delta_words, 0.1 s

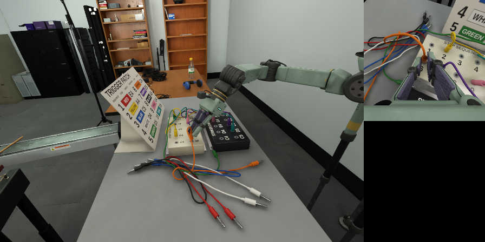R 28 358 554, -59 75 -30, -45 -1 89, 13. Base. Camera 447, -3 49 87, 100 6 0

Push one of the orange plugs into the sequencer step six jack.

R left 1 down 17 tipright 1 close 13 B500500500
